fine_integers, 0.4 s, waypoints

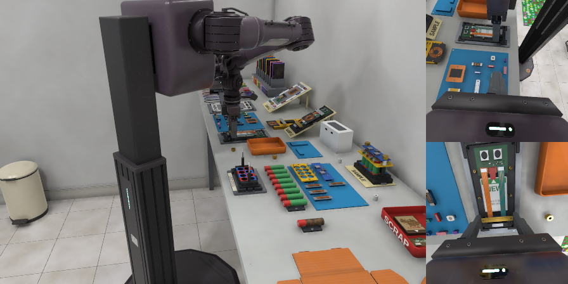R 324 19 881, 0 0 -100, -55 -83 0, 71. L 424 189 934, -38 -57 -73, -83 56 0, 0. Base. Camera -562 -950 1391, 58 72 -39, 77 -64 -3
32401,1929,88052,30068,-9041,-56,7085,42424,18880,93352,11457,-21525,4557,0,0,0,0

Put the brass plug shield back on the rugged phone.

32385,1880,87849,30020,-9166,-70,8185,42418,18869,93357,11457,-21522,4556,0,-18,-16,-1
